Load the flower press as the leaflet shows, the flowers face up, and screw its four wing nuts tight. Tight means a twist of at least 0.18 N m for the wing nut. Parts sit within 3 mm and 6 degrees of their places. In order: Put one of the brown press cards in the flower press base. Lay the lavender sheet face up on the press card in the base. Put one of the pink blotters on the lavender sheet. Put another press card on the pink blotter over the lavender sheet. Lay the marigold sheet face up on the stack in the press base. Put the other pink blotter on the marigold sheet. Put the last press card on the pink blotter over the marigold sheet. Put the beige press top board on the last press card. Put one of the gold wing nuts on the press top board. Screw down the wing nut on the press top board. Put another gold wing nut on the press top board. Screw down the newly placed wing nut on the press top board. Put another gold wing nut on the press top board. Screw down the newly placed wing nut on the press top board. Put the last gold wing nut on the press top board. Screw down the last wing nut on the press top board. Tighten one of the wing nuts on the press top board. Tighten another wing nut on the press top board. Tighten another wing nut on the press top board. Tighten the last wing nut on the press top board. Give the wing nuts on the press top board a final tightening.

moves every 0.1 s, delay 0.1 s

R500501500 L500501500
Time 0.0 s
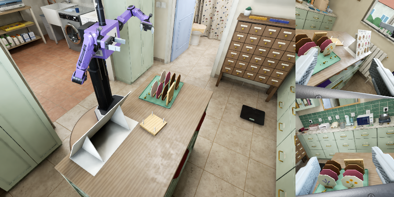C542 R457613501597514480479503402094e364681506 L496630614508511401405470489094e452621743

hold
R498499497501501499500
R495495493502502498500
R490490487504504496500e507498496
R486485481506505494500e511499496
R482481477507506492500e514501496
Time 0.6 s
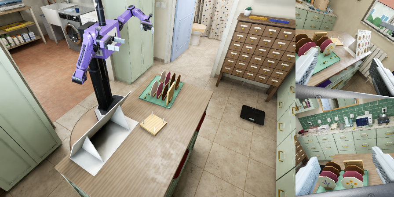C542 R455611499597512478478505403094e364681505 L496630614508511401405470489094e452621743

R478478474507506490500e516501497
R475476474506505489500e519502497
R472474475503504488500e522503497
R470472477499502487500e526502497
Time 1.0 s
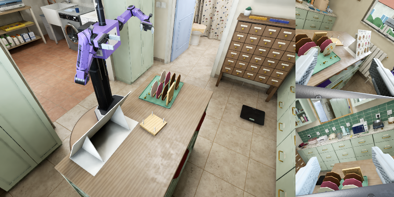C542 R447602489596502472472517406094e372683505 L496630614508511401405470489094e452621743

R468471479495501486500e530502497
R466470481492500485500e534501497
R464470482490500484500e538499497
R462471483488499483500e542496498
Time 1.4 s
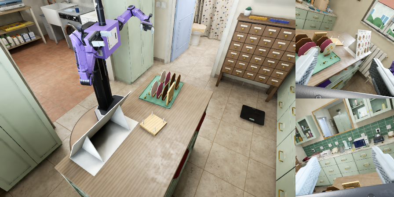C542 R436592482595484472474516405094e383685505 L496630614508511401405470489094e452621743

R460472484487499482500e546493498
R459474484486499480500e549489499
R458476484485500479500e551484499
R458477485484500477500e552478500
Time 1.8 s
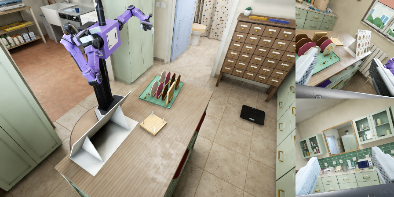C542 R424583477590463476478508403094e395684506 L496630614508511401405470489094e452621743

R459479487483501476500e553472501
R460481488483500474500e554466503
R463484489484500473500e553459505
R467487489485499472500e552452508
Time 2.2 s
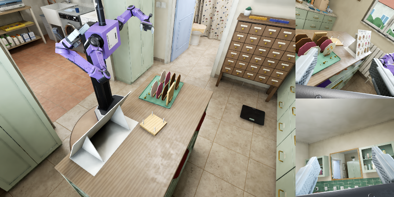C542 R409575472575436486478495403094e414676507 L496630614508511401405470489094e452621743

R473491488486496471500e551446512
R483497487488491470500e548442517
R496501487490484470500e545438523
R510503491490477469500e541433529
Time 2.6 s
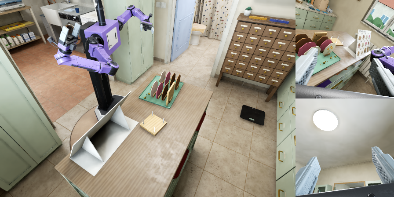C542 R398571467545411505480485403094e435655513 L496630614508511401405470489094e452621743

R520499497489471468500e535428534
R517496502488469467500e526426536
R498495500491471466500e512426530
R470501491497476465500e497429518
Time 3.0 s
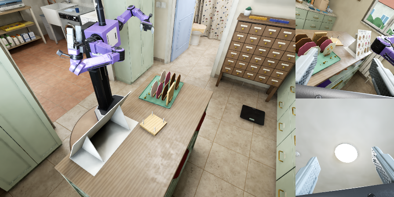C542 R403571465508403523502477403094e444637522 L496630614508511401405470489094e452621743

R447510481502480465500e485433509
R438520474505482466500e476438503
R442527473505483467500e471443501
R452531474504483468500e468447502
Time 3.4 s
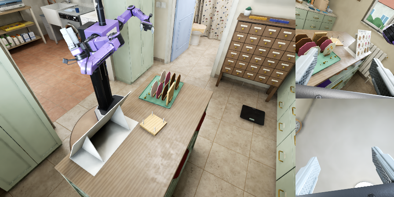C542 R390573461462410521517471406094e441614526 L496630614508511401405470489094e452621743

R463532477502483469500e467452503
R472531480500483470500e466457504
R479529482499484472500e466462506
R485527484498485474500e467466506
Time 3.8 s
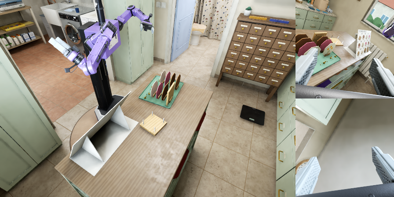C542 R374585451425434505525465410094e428594527 L496630614508511401405470489094e452621743

R491524485498486476500e468471506
R496520488497487478500e471475506
R499516490497489480500e473479506
R501513492497491483500e476482505
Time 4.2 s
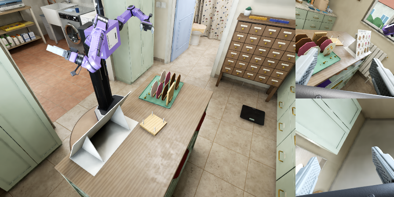C542 R371592447411455494528456415094e420587528 L496630614508511401405470489094e452621743

R502511494497492486500
R502508495497494489500
R502506496498495492500
R502504497499497494500
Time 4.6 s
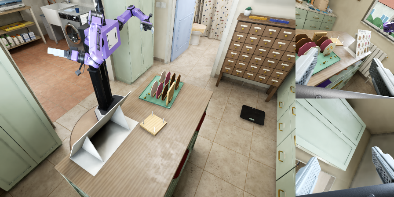C542 R372596444405472486528447420094e412582529 L496630614508511401405470489094e452621743

hold
hold
hold
hold
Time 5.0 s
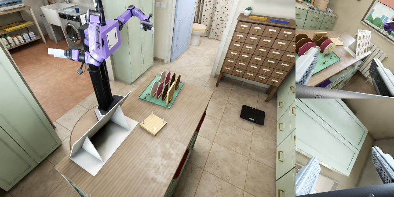C542 R373597443404477484527445421094e410581530 L496630614508511401405470489094e452621743

hold
hold
R499502500
hold
hold
R500501500
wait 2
B500500505
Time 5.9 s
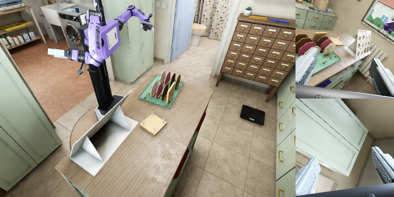C542 R372597443404477484527445421094e410581529 L496630614508511401405470489094e452621743

B500500515
B500500530
R502501501 B500500545
L501502502 B500500558
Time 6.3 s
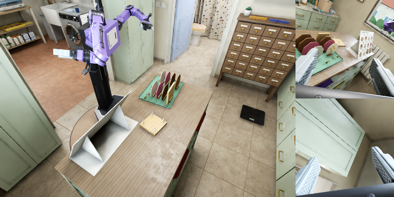C542 R385597443405477477532445423094e417581532 L496630621515512402406470482094e444621747

R503500502 B500500568
B500500575
L500501501 B500500580
R500501500 B500500581
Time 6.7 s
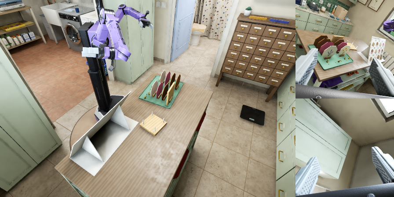C542 R422597447412477459547445431094e436581540 L495630644534511407412470464094e419621756

B500500580
B500500577
B500500570
R499501500 B500500561
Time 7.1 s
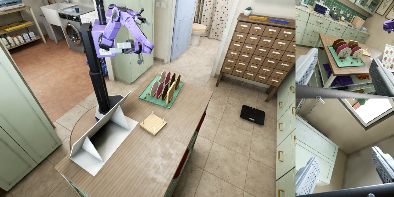C542 R460597459423477441561445442094e453581553 L489630668553511416421470446094e390621761

B500500548
L500501498 B500500536
R498502498 B500500520
B502500508
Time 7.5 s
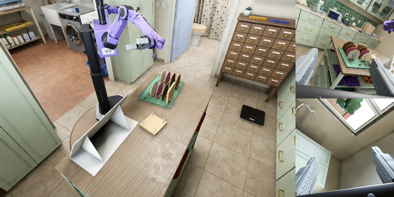C542 R477597469430477433566445449094e460581561 L484630679562511422428470438094e376621761

R498502497 L501501498 B507500500
L501501498 B516500499
B526500499
B536500500
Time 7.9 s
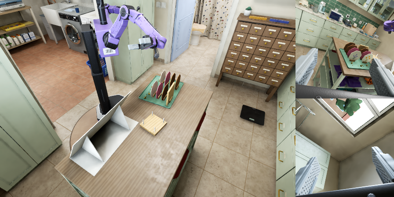C542 R479597469430477433566445449094e463581561 L487629679562511423428471438094e378621761

R505501503 B544500500
B552500501
B558500501
B564500501
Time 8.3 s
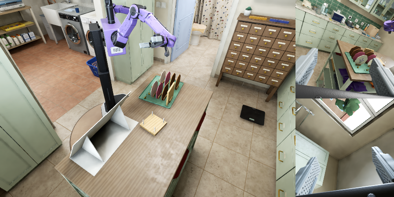C542 R498597475430477433567445449094e478581567 L505630685562511423428470438094e394621766

B569500500
B574500500
B576500501
B577500501
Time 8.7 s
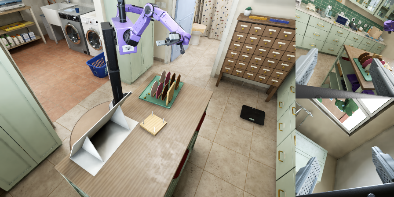C542 R524597484430477433567445449094e504581575 L531630694562511423428470437094e419621775

B576500501
B575500501
B572500501
B569500501
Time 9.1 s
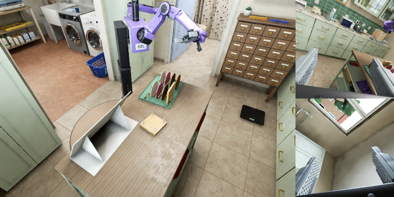C542 R557597495430477433567445450094e540581587 L563630705562511423428470437094e454621786

B564500500
B558500500
B551500500
B542500501
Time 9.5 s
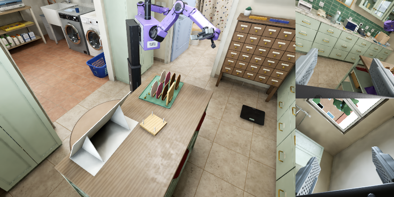C542 R580597504430475433567445450094e557581591 L587632714562511423428469438094e472620792

B533500501
B524500500
B514500501
L494500510 B507500500
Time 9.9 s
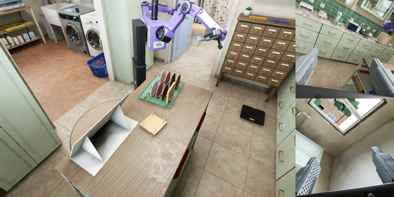C542 R588597504430477432567445449094e567578596 L595630714562511423428471437094e483622797

L498501502 B504500498
B506500494
B510500490
B515500487
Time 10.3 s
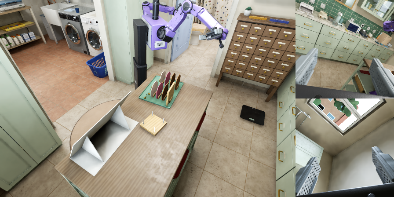C542 R591598504430477433567446449094e570579597 L598630714562511422427470438094e485622797

B520500484
L498502505 B524500481
R501502498 B528499477
B532499473
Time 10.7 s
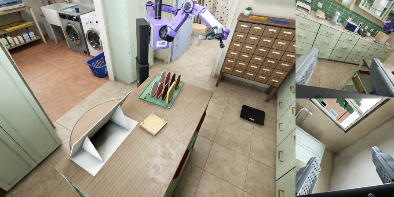C542 R591597504426477437564445446094e576579596 L610630713558511419424470442094e502622801

R496501497 B536499470
L495500502 B540499469
B543499465
B547498462
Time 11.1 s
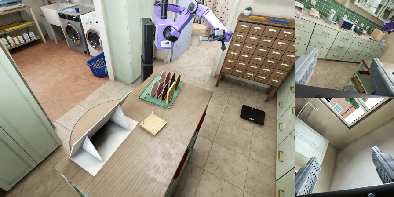C542 R591597500421477442559445441094e582579594 L626630707551511415420470448094e522622803

R499501499 B551498459
B555498457
B558497455
B560497450
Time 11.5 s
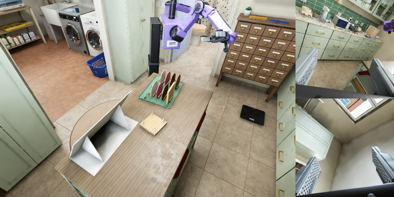C542 R592597495415477453551445434094e596579589 L653630696540511409414470459094e566622805

R499501500 B562496446
B566497449
B569496446
L497500501 B571496445
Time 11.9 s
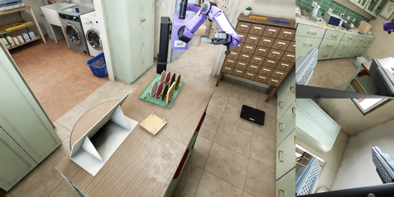C542 R590597490409477465542445428094e605579584 L678630682528511405409470470094e600622801

B573496441
B576496442
B577495439
R514502496 L514506497 B579495437
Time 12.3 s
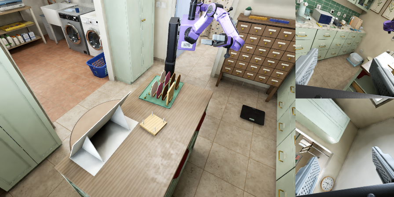C542 R584597485404478480529445422094e621580573 L702628659512511401405472486094e650621788

L516507495 B581495437
L505502495 B582495437
B582495434
B582495434
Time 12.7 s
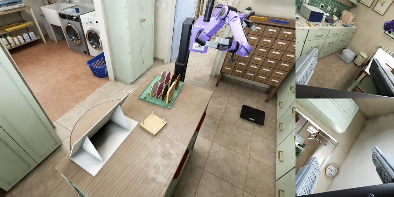C542 R587597476403477500513445417094e638581555 L737630623491511401405470505094e715620757

B582494433
B583494433
B583494434
B584495436
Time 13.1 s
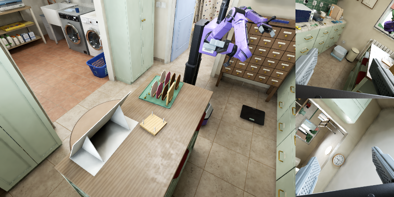C542 R582597472404477516499445416094e645580543 L755630591475511404407470520094e750620732

B583495435
B582495436
R499500500 B580495435
B579495437
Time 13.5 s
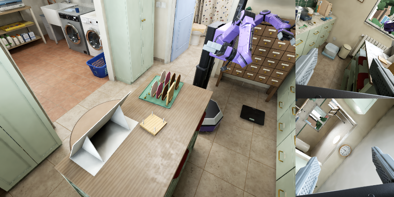C542 R577597466409477535482445418094e654580520 L771630547456511411413470539094e799620680

B578495438
B577495440
B576495441
B573496444
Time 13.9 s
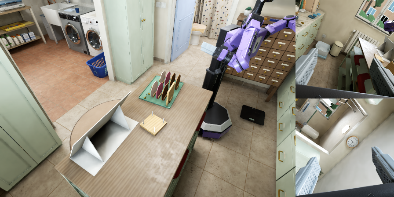C542 R571597462417477551468445423094e656580502 L776630508441511420421470554094e828620634

B571496446
B568496448
B566496449
B563497452
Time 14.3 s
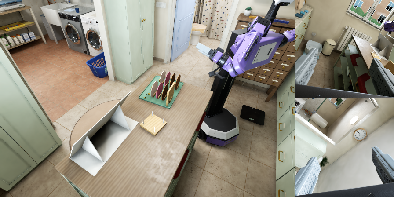C542 R566597460425477562458445428094e656580490 L776630477430511429430470564094e842620600

B561497456
R500500500 B557498458
R500500500 B554498460
B550498462
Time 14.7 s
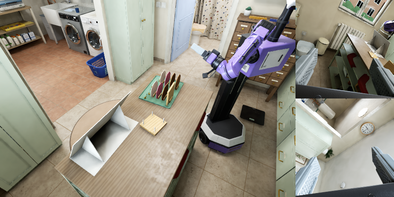C542 R561597457435477572448445435094e654580472 L771630444421511440440470574094e856620550

B547498464
B543499468
B540499472
B536499474
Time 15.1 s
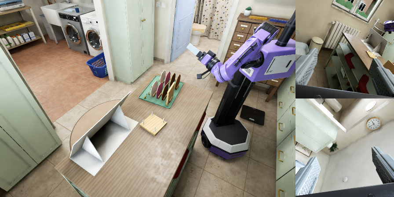C542 R557597457442477578441445440094e651580462 L764630422415511448447470580094e860620519

L501500502 B532499476
R500500501 B528500481
L500499502 B523500484
R501499500 B519500486
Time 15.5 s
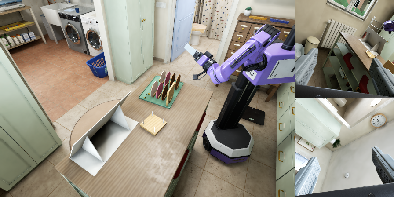C542 R555598456447477582438445444094e649580455 L760630409412511454452470583094e861620500

R501499500 L501499501 B515500487
B511500491
B506500494
B504500495
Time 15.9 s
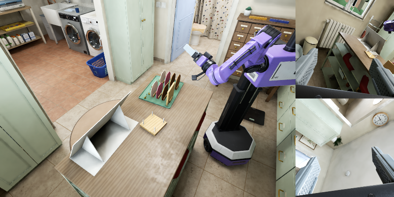C542 R554597455449477583436445446094e648581452 L758630403411511456454470584094e861620493

B507500489
B516500477
R499500500 B528499463
L498502495 B539498452
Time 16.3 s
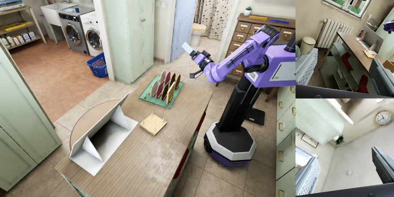C542 R552597460453477585434445449094e647581451 L754629400409511459458471586094e860620486

R498502495 B547498442
B554497434
R499501501 B560496425
B563496419
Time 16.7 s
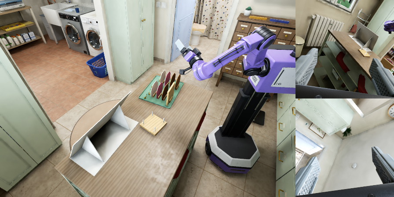C542 R546597470468477592426445460094e639580448 L734630376404511475473470592094e855620448

R498501501 B564495418
L497500499 B564495419
B562496421
B556496429
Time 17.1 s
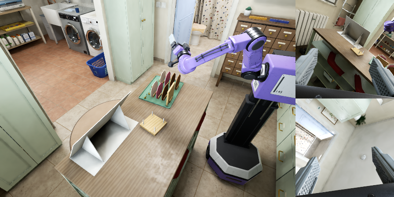C542 R541597487489477597419445478094e626580444 L703630353401511498495470595094e837620395

L501500502 B549497436
L502499503 B541498446
R501500502 B532498461
B521499473
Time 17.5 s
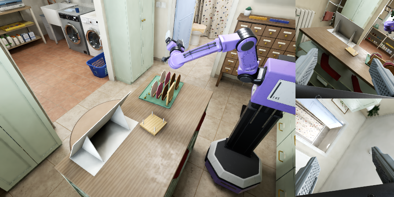C542 R539598501507477597417445493094e614580444 L674630340402512516512470595094e810620352

R502499500 L503499501 B510499488
R502499500
hold
hold
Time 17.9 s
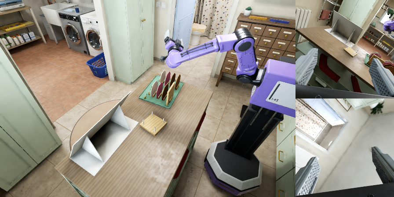C542 R539597501509477597417445494094e613581442 L672630338402511517513470595094e807620348

R499500500
hold
hold
hold
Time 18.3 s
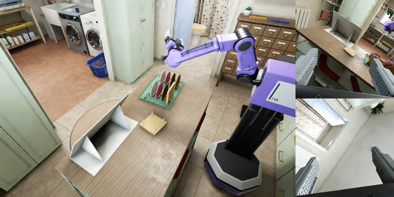C542 R539597502509477597416445495094e613581443 L671630338402511518514470595094e807620348

hold
hold
L500500500
hold
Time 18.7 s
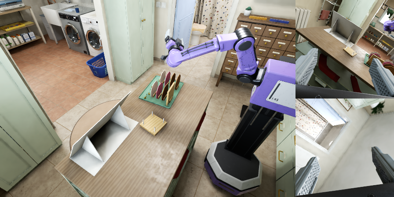C542 R539597502509477597417445495094e613581443 L672630339402511518514470595094e807620348

B500500499
B506500493
B516500481
R499500500 L498501499 B530499467
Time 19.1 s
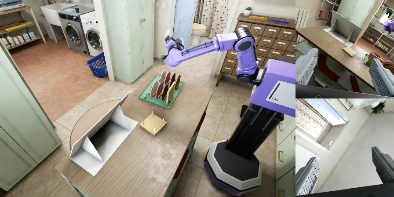C542 R540597505511477597417445496094e612581443 L670630339403511519515471594094e806620347

B543499456
R495502497 L494502496 B554498445
B561497435
B566496425
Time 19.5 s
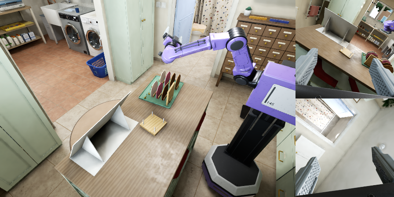C542 R540597515526477594417445510094e601580444 L640630330407511535531470590094e775620314

R500501503 L499500502 B569496423
R500501503 B568496422
B565496425
B558497431
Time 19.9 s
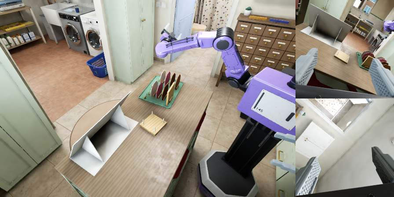C542 R543597529546477586421445527094e588580446 L600630327417511554549470582094e729620283

B550498443
B538499456
R504499502 B525499469
R503499501 L504498501 B512500484
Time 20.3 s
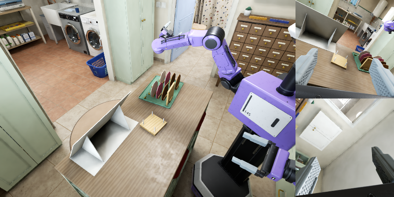C542 R545598537557477579425445537094e580580449 L576630329425512565559470575094e699620268

R503499500 B503500489
R503499499 L505498500 B499500482
R502499500 B499500467
B500500453
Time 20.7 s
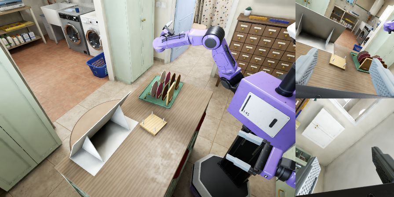C542 R550597540559477577427445540094e580581450 L575630331427511567562470573094e696620267

R498502503 L497501502 B500500442
R499501502 B500500433
R502500502 L500500502 B500500425
R504499501 B500500420
